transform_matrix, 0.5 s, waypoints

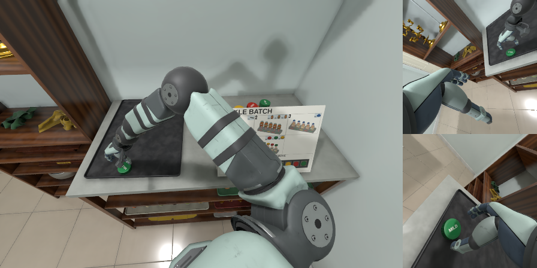R 588 1 89, 0 0 -100, 79 61 0, 68, tips 13 -1 104, 20 79 105, 5 80 105, -8 34 55. L 380 230 321, 0 0 -100, -100 0 0, 81, tips 13 10 103, 18 -89 104, 3 -89 105, -11 -90 102. Base. Head -39 49. Camera 115 -47 642, 51 -41 -75, -63 -78 0
right matrix: -0.615 0.789 0.002 0.588 0.789 0.615 -0.002 0.001 -0.003 0.001 -1.000 0.089; gripper: 0.068; thumb: 0.013 -0.001 0.104; index: 0.020 0.079 0.105; middle: 0.005 0.080 0.105; ring: -0.008 0.034 0.055
left matrix: -0.002 -1.000 0.000 0.380 -1.000 0.002 -0.002 0.230 0.002 0.000 -1.000 0.321; gripper: 0.081; thumb: 0.013 0.010 0.103; index: 0.018 -0.089 0.104; middle: 0.003 -0.089 0.105; ring: -0.011 -0.090 0.102
base: 0.000 0.000 0.000
head: -0.676 0.849

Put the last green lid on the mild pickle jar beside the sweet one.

right matrix: -0.633 0.774 -0.001 0.588 0.774 0.633 -0.004 0.006 -0.003 -0.003 -1.000 0.085; index: 0.020 0.080 0.106
left matrix: -0.002 -1.000 0.001 0.379 -1.000 0.002 0.001 0.230 -0.001 -0.001 -1.000 0.321
head: -0.674 0.849
